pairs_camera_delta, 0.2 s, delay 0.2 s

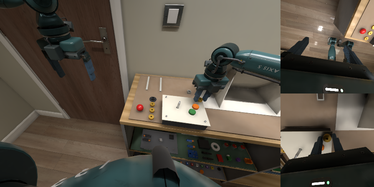R 277 23 500, 0 72 69, 100 -4 4, 31. L -226 -66 386, 0 72 69, 99 11 -12, 110. Base. Camera 438, 0 -72 -69

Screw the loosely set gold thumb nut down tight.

R: position x=-1 y=+0 z=+0 rotation rx=+0.0 ry=-1.4 rz=-1.4 grip=-11 | L: position x=+0 y=+0 z=+0
